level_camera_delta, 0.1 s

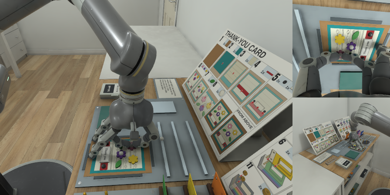R -38 426 357, -4 100 0, -100 -4 -8, 5, tips 0 -17 158, 30 108 169, 0 11 160, -30 108 170. Base. Camera 436, 1 57 82, 100 -2 0

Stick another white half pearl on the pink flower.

R499500500500500500501t500499500i500500500m500500500r500500500 B500500500
